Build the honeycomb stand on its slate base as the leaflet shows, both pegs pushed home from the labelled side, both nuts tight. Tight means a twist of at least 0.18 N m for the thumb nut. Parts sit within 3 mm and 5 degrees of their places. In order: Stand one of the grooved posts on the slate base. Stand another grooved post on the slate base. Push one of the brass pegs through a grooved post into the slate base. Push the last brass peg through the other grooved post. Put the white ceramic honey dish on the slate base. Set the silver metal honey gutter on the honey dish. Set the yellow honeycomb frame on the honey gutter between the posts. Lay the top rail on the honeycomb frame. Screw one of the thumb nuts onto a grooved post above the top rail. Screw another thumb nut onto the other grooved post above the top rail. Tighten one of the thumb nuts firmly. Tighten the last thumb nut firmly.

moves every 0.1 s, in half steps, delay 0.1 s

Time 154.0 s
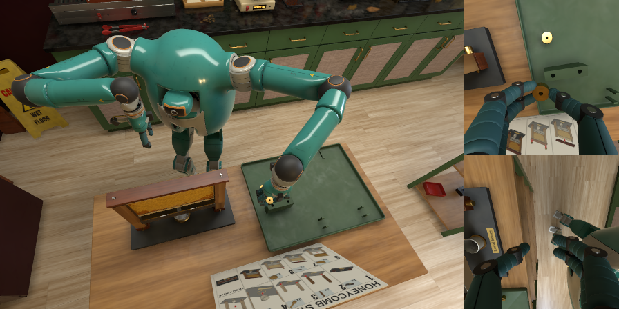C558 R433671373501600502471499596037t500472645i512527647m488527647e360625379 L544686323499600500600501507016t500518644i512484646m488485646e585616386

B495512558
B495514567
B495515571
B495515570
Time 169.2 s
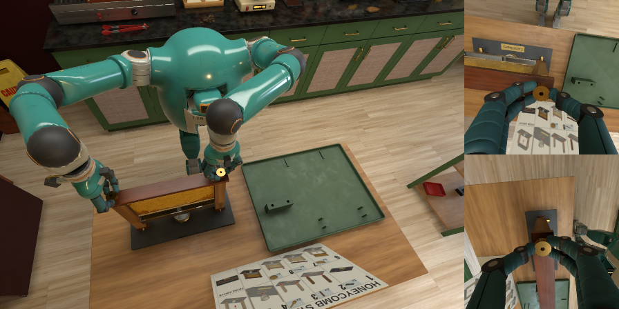C558 R429642307500600501485499599016t500483645i512516646m488517646e384608360 L499643326499600500597501524016t500519644i512484646m488485646e544597386

R500502500500616500500e498490506 L502502497498616499500
R500502500500616500500 L501502498500616500500
R500502500500614500500 L501502498500614500500
R500502500502614501500 L501502496498614499500
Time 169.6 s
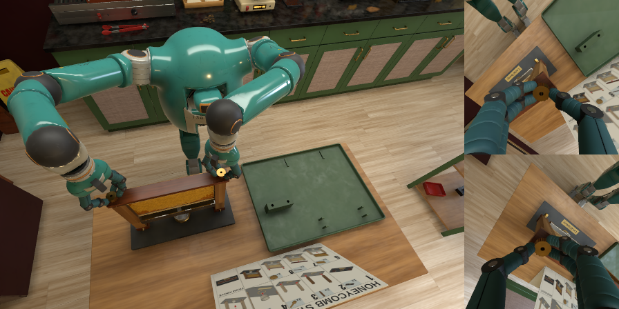C558 R429642307501600501564499577016t500482645i512516646m488517646e383606361 L499644326499600500582501443016t500519644i512484646m488485646e544599385

R500502500502614501500e499490504 L501502496498614499500
R500502500502614501500 L500502497500614497500
R500502503500612503500 L498502499500614497500
R499502502500614503500e498492506 L498502499498614499500
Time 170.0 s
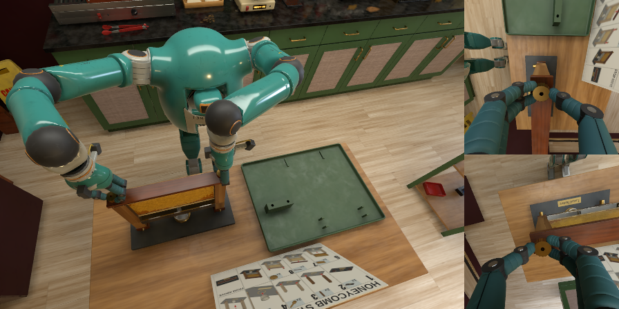C558 R429642307501600501600499504016t500482645i512516646m488517646e383605362 L499643326500600500513500401016t500519644i512485646m488485646e544602384

R500502500500614500500 L500502497500616500500
R502502501500614500500 L498502499500616500500
R502502501502614501500e502490504 L498502499500614500500i500524489m500523489
R502502501502614501500 L498502499498614499500
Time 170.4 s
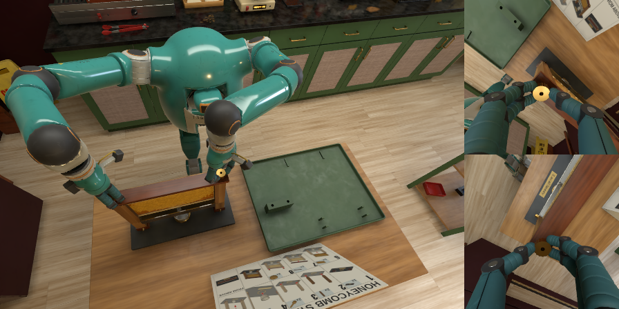C558 R429643308501600501570500428016t500483645i512516646m488517646e383604363 L499643326500600500434500425016t500519644i512485646m488485646e544604383

R502502501502614501500 L498502499497614500500
R500502500502612501500e504486505 L497502500500614500500
R501502498502612501500 L497502500500614500500
R501502498502614501500 L499502502500616500500
